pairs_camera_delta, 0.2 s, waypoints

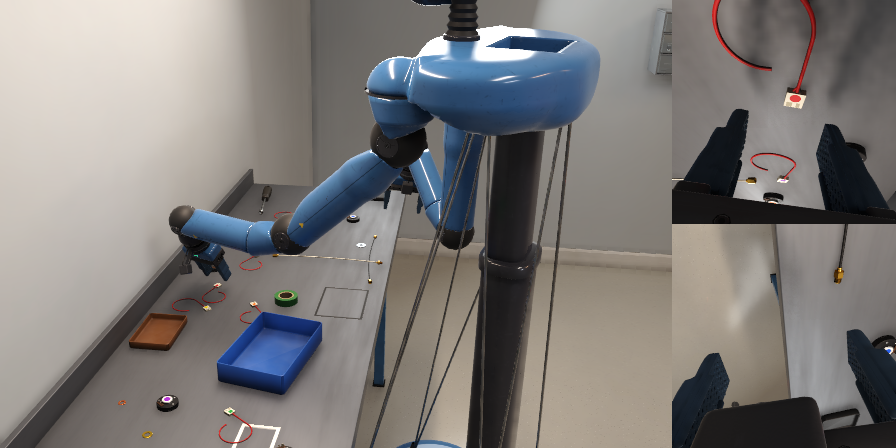R 209 -57 2235, -10 77 63, -99 -13 0, 94. L -327 133 1946, 25 64 73, -87 -18 46, 54. Base. Camera 907, 0 -93 -38

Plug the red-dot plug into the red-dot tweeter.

R: position x=+0 y=+0 z=+0 | L: position x=-1 y=+7 z=+11 rotation rx=+0.1 ry=-0.2 rz=+0.2 grip=-20 | base forward=+0 left=+0 turn_left=+0.0
